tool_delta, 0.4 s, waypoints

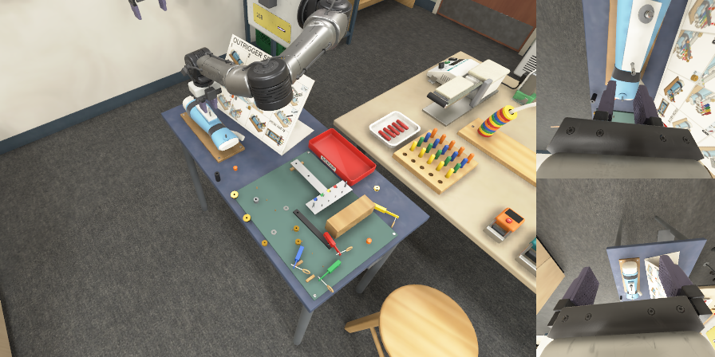R -445 586 1227, 0 100 0, 76 0 64, 94. L -216 758 889, 0 100 0, 81 0 58, 30. Base. Camera 927, 0 80 60, 100 1 0

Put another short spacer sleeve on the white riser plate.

R500500500500500500500 L361486542500500501500 B500500500
